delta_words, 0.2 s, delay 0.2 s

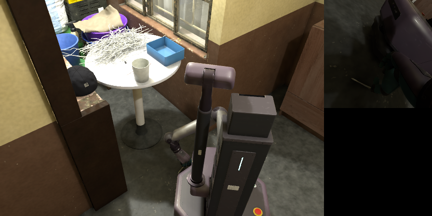R 124 1525 1055, 0 100 1, 81 0 -59, 18, tips 17 24 106, 17 70 108, 6 44 74, -10 40 66, -22 39 60. Camera 1629, -1 69 73, 100 2 0

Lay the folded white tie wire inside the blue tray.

R left 13 down 44 away 13 close 4t500502500i500496500m500499500r500500499l500500500
